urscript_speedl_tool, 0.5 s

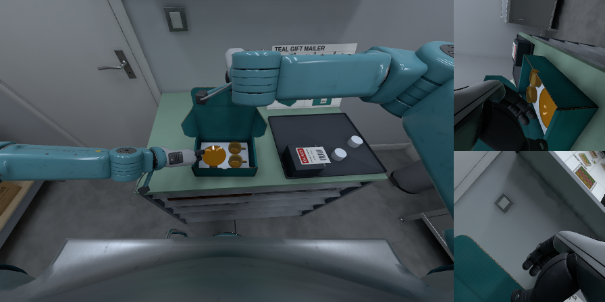R 17 248 394, -2 88 47, -5 -47 88, 34, tips 15 22 124, 21 71 125, 4 71 125. L -133 470 296, 0 77 63, -100 6 -7, 34, tips 15 -22 124, 21 -71 126, 4 -71 126. Base. Head 0 56. Camera 585, 0 83 56, 100 0 0

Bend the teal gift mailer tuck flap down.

speedl(in_tool([0.010, 0.031, 0.037, -0.04, -0.02, 0.06]), a=5) # right
rq_move(164) # right
set_thumb([0.000, 0.000, 0.000]) # right
set_index([0.000, 0.000, 0.000]) # right
set_middle([0.000, 0.000, 0.000]) # right
speedl(in_tool([0.049, 0.000, 0.080, -0.01, -0.01, -0.01]), a=5) # left
rq_move(191) # left
set_thumb([0.000, 0.000, 0.002]) # left
set_index([0.000, 0.002, 0.000]) # left
set_middle([0.000, 0.002, 0.000]) # left
set_base([0.000, 0.000, 0.000])
set_head([0.00, 0.00])
